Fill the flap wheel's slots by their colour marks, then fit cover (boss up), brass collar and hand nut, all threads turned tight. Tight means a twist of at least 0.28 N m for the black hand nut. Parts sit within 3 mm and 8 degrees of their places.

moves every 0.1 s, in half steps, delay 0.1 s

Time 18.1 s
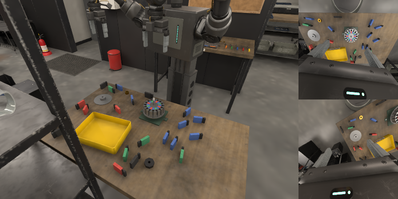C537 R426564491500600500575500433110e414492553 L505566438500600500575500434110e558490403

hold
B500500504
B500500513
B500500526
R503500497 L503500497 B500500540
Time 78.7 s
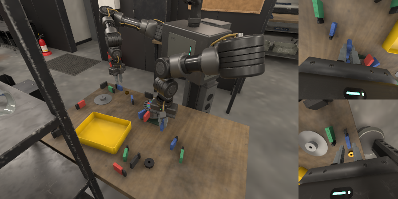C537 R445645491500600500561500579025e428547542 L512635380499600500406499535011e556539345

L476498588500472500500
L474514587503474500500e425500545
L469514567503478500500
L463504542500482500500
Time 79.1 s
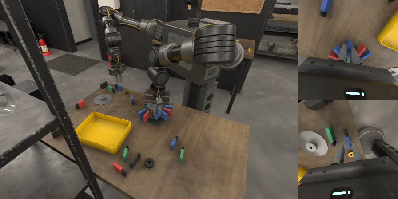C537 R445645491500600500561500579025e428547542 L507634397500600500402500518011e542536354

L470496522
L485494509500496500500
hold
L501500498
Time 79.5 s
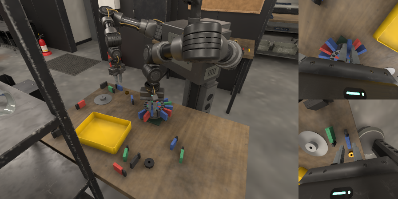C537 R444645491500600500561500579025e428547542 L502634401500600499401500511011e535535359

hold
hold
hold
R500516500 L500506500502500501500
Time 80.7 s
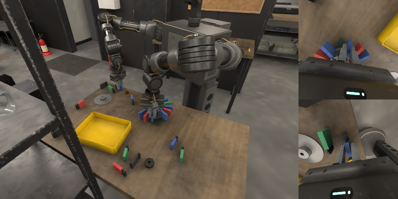C537 R444656491499600500560500580012e426556540 L502644401500600500401500511011e532543358

R500500500 L500514500500500500510
L500506500500500500508
hold
hold
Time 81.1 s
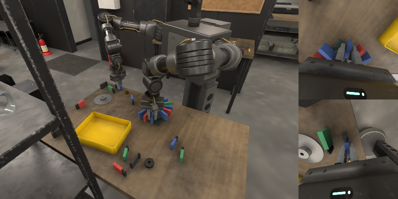C537 R444656491499600500560500580011e426556540 L502646401500600500401500511019e531546357

R500498500
R500482500
R503458500 L500494500
R504430498500496500500e514444511 L500476500
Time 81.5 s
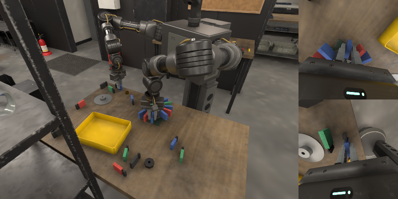C537 R444654491499600500560501580011e426555540 L502646401500600500401500511019e531546358

R509410495500488500500e520430511 L501454498500498500500e516460505
R520402485500476500500e523426500 L496426492500488500500e527440504
R536408475501466498500e523430485 L491406483500476500506e539430503
R553428460501462498500e521440458 L478404460500466500500
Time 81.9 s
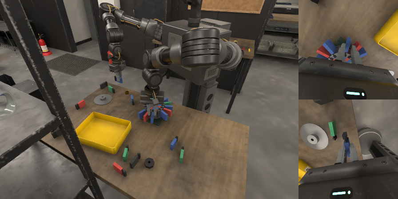C537 R447636489499600499551501586011e430543542 L501635400500600500400500506019e535539358

R564446449501460498500e519450438 L466418437500462500500
R575466442500460500500e519460418 L455442415500460500500
R578484437500460500500e518472407 L448466405500460500500
R581496437500460500500e522482399 L443486398500458500500
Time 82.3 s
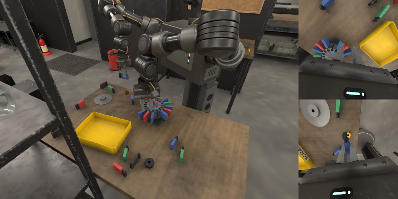C537 R460627479499600500525500597011e434532531 L494620387500600500402500479025e543529357

R581500437500460497500e529488397 L442496397500458500500
R584500437500460497500 L441502394498458499500
R583500438498462499500 L441506394497460500500
R584500437500460500500 L442516397497460500500
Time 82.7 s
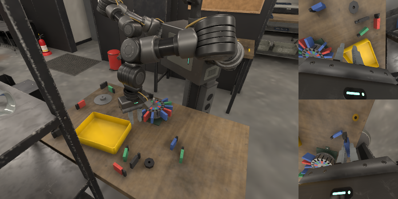C537 R477626466500600500498500600011e439528510 L482619366500600501412501452025e542532356

R581502437500460500500 L444532401499460502500
R581504437500460500500 L449552408499462502500
R580508439498462499500e557502413 L454572417497464500500
R576518443498462499500e559508417 L463586434497470500500
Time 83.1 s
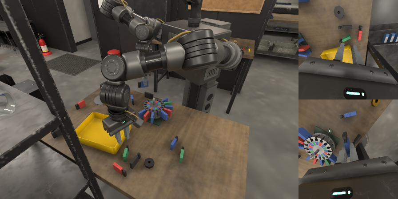C537 R493627454500600500470500595011e449528489 L471626347500600501428501430025e533541359

R570526448498464499500 L469592449497476500500
R550530463498472499500 L479578465499484502500
R530528475500474500500 L488558480499490502500
R513520490500450500500 L493532492
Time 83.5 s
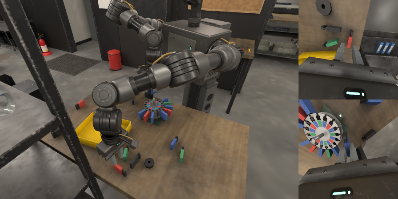C537 R506632444500600500450500586011e460531474 L466642337500600501440500420025e523556363

R504508498500418500500
R500500503498396499500 L499502502498500499500
R499498502500394500500e503490503
R499500502500414500500
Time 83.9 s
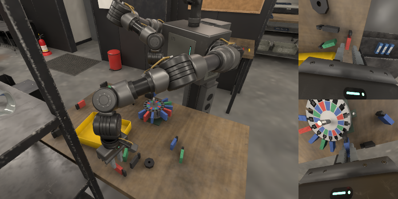C537 R507634444501600500411500545011e461533471 L466645337500600500441500419025e521560364

R500500500500442500500
R500500500500470500500
R500498500
hold
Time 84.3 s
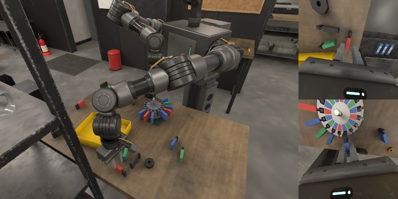C537 R506634444500600500401500510011e462532472 L466645337500600500441500419025e521560364

hold
hold
R502506501 L499514502500498500500
R502514501 L497530503
R502520501 L497544503500498500500
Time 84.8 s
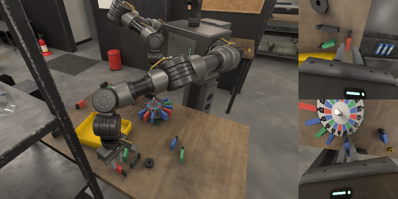C537 R507635444500600500401500511011e462532471 L466647337500600500442500419025e521560364

R500524500 L497546500
R500532500 L500538500
R499538502 L502524501500500500475e497524500
R502536501 L500512500e497516500
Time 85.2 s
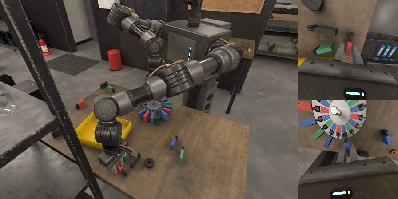C537 R507640444500600500401500511011e462536469 L465655337500600500442500418025e520567364

R502530501 Le497510500
R502522501
R499514502500500500510
R499508502500500500508
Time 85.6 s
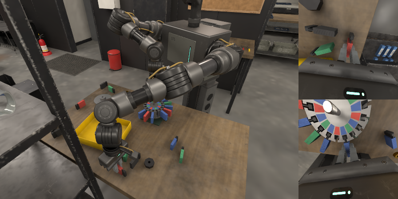C537 R507646444500600500401500511011e461542467 L465656337500600500442500418011e519569365

hold
hold
L499498502
R500498500 L500482500
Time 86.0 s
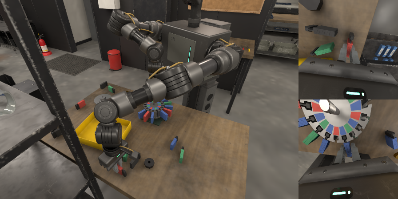C537 R507646444500600500401500511019e461542467 L465656337500600500442500418011e519569365

R500494500 L502460501
R500478500e502476507 L507430508500502500500
R499460502e503460515 L513410518500506500500
R490434502500504500500 L528402533500512500500
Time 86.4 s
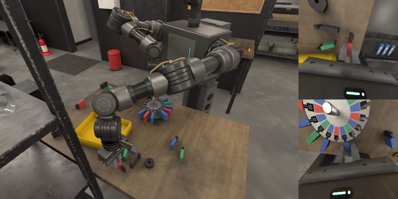C537 R506644443500600500401500511019e461541467 L466647338500600500441500419011e521563363

R478414505500506500506 L541408548500520500500
R460404509500508500500 L551420561500528500500e569416465
R446406510500510500500 L559432570501534498500e570420474
R430414511500512500500 L566442578503538500500e567430477
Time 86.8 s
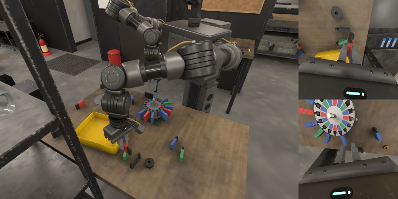C537 R501627445500600500401500515025e459528477 L474629348499600499430499429011e532547357

R420428510500512500500 L567448579503538500500
R405452506500512500500 L567452582501538498500e556444491
R395480503500512500500 L569460583501538498500e547442502
R392508501500512500500 L568466588503538497500e542450505
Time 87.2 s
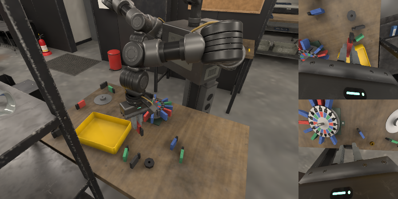C537 R484614446500600499403500523025e453519493 L487619363499600499414498450011e545534353

R390526499500512500500 L568472591503538497500e536462503
R394540495502510501500 L567484592501538498500e523476503
R398546493502510501500 L564498593501538498500e512482504
R401554492500512500500 L559522593501538498500e491496508
